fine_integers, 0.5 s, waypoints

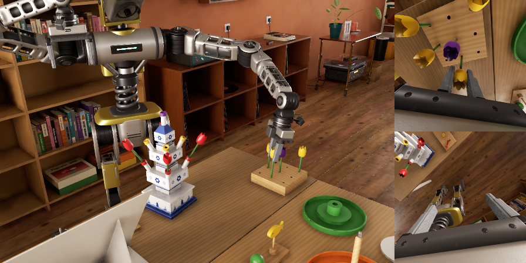R 240 -200 1237, 0 0 -100, 0 -100 0, 110. L 498 424 885, -3 -19 -98, 100 -8 -1, 26. Base. Camera 1525 -210 1505, -87 29 -40, 33 94 -3
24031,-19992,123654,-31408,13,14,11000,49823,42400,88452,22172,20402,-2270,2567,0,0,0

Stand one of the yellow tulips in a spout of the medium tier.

24004,-20000,123662,-31404,11,8,11000,45902,36188,98125,22831,20651,-1122,11,-4,-2,0
